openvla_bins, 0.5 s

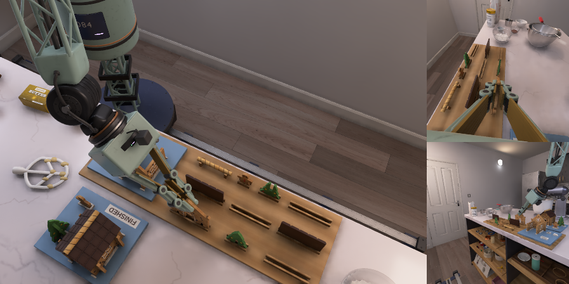R -65 141 834, 61 67 41, -48 73 -48, 7. Base. Camera 892, 0 -55 -84

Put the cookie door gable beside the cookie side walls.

128 115 108 128 128 128 11 128 128 128
